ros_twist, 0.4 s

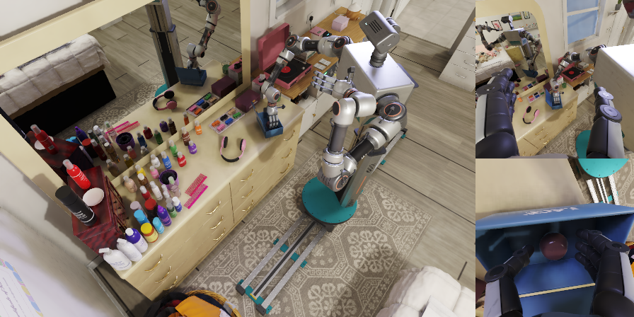R 412 -386 50, 4 11 -99, -11 99 11, 68, tips 0 -44 145, 23 41 146, 0 42 146, -23 42 147. L 330 125 805, 5 -97 -24, -98 1 -21, 126, tips 0 76 145, 23 -74 147, 0 -74 147, -23 -74 147. Base. Camera 876 1039 1616, -9 -59 -80, -98 20 -4

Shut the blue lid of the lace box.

right_twist: {linear: {x: -0.002, y: 0.003, z: 0.154}, angular: {x: -0.11, y: 0.05, z: 0.41}}
right_gripper: {position: 0.036}
right_thumb: {thumb_x: 0.000, thumb_y: 0.036, thumb_z: 0.000}
right_index: {index_x: 0.000, index_y: -0.036, index_z: 0.000}
right_middle: {middle_x: 0.000, middle_y: -0.038, middle_z: 0.000}
right_ring: {ring_x: 0.000, ring_y: -0.038, ring_z: 0.000}
left_twist: {linear: {x: 0.000, y: 0.000, z: 0.000}, angular: {x: 0.00, y: 0.00, z: 0.00}}
left_gripper: {position: 0.126}
left_thumb: {thumb_x: 0.000, thumb_y: 0.000, thumb_z: 0.000}
left_index: {index_x: 0.000, index_y: 0.000, index_z: 0.000}
left_middle: {middle_x: 0.000, middle_y: 0.000, middle_z: 0.000}
left_ring: {ring_x: 0.000, ring_y: 0.000, ring_z: 0.000}
cmd_vel: {linear: {x: 0.000, y: 0.000}, angular: {z: 0.000}}
